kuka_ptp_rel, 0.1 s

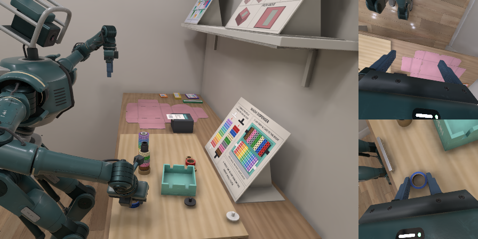R joints 84 84 -103 92 -53 62 -83, 414 -397 29, 15 57 -81, 97 -26 -1, 42. L joints 137 78 -98 123 -59 116 -129, 288 331 293, 0 0 -100, 0 100 0, 110. Torso joints 328. Base. Camera 414 -1104 581, 17 92 -36, 99 -16 7

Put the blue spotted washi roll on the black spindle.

R: PTP_REL {A1 0.91, A2 -0.06, A3 0.73, A4 1.73, A5 -1.11, A6 0.26, A7 2.71}
R: GRIP(33.0)
L: PTP_REL {A1 -0.01, A2 0.08, A3 -0.01, A4 0.00, A5 -0.04, A6 0.02, A7 -0.07}
